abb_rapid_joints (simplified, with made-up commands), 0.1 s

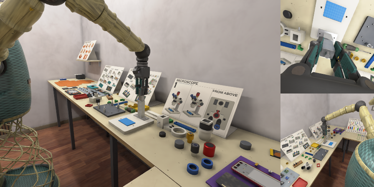R joints 132 36 31 89 -53 -65 10, 819 -335 185, -1 0 -100, -30 95 0, 30. Torso joints 552. Base. Camera 461 -1110 393, 40 88 -25, 91 -41 2
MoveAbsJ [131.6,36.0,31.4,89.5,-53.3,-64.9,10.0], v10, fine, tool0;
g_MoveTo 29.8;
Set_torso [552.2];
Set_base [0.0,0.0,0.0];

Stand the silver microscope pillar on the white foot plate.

MoveAbsJ [131.6,36.3,31.4,89.6,-53.4,-64.4,10.0], v20, fine, tool0;
g_MoveTo 39.9;
